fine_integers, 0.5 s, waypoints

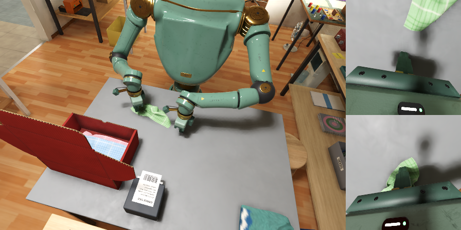R 359 -208 14, 0 0 -100, -82 -57 0, 0. L 419 45 12, 0 -1 -100, -98 17 -1, 0. Base. Camera 943 77 784, -61 -10 -79, -23 97 6
35888,-20770,1361,-27870,14481,-69,0,41932,4502,1208,20175,-24075,127,0,0,0,0

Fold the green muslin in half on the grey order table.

36081,-21458,3682,-28767,12815,-153,1500,41574,3607,3226,21927,-22493,109,1800,4,9,5
